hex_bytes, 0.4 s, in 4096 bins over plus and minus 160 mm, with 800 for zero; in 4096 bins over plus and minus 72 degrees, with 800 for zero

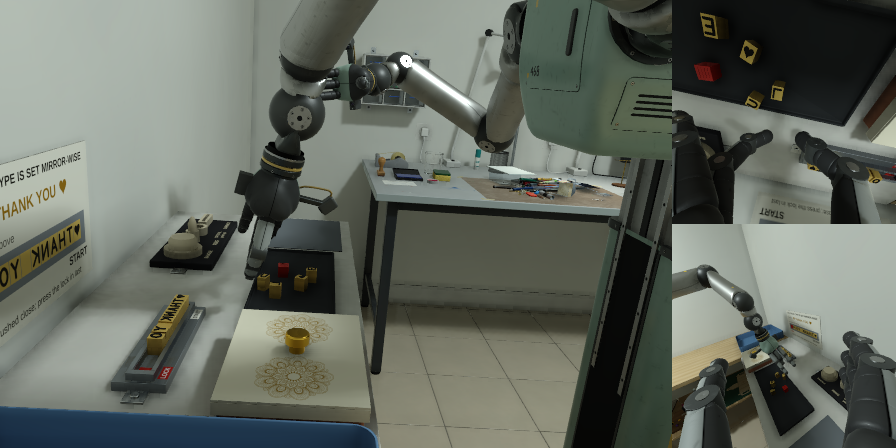R -11 28 1111, -44 7 -89, -88 12 45, 126, tips 0 -75 145, 23 74 147, 0 74 147, -23 74 147. L -106 283 762, -24 97 7, 11 10 -99, 25, tips 0 22 145, 23 -100 131, 0 -20 146, -23 -100 132. Base. Camera 1152, 2 27 96, 100 -7 0

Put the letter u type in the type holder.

80080080080080080000080080080080080080080080080080080080094464486089E7BBA31CE08008008008008008008008008008008007FF800800800
